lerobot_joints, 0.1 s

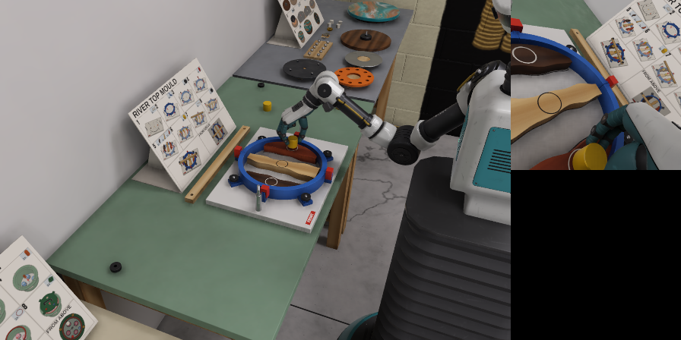R joints 30 12 95 29 -90 -24, 561 -244 83, 0 0 -100, 86 50 0, 27, tips 15 25 124, 24 67 125, 6 67 125, -10 43 56, -22 42 51. Torso joints 371. Base. Camera 169 1006 970, 31 -73 -61, -92 -39 -1
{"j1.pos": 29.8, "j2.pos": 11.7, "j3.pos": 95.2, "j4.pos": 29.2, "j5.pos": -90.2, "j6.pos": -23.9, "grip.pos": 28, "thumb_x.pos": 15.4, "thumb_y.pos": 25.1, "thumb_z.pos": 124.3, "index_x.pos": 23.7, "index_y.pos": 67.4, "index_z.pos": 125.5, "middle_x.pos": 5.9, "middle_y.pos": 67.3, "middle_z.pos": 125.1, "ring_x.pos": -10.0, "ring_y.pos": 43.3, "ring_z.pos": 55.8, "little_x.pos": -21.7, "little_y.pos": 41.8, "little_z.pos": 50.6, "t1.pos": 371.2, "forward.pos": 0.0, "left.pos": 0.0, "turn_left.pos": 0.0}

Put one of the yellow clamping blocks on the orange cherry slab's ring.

{"j1.pos": 29.3, "j2.pos": 11.5, "j3.pos": 94.7, "j4.pos": 29.0, "j5.pos": -89.3, "j6.pos": -24.2, "grip.pos": 13, "thumb_x.pos": 16.1, "thumb_y.pos": 36.2, "thumb_z.pos": 121.9, "index_x.pos": 22.9, "index_y.pos": 60.8, "index_z.pos": 123.4, "middle_x.pos": 5.8, "middle_y.pos": 61.6, "middle_z.pos": 123.2, "ring_x.pos": -10.1, "ring_y.pos": 43.6, "ring_z.pos": 55.6, "little_x.pos": -21.3, "little_y.pos": 41.8, "little_z.pos": 50.6, "t1.pos": 371.2, "forward.pos": -0.1, "left.pos": -0.1, "turn_left.pos": 0.0}
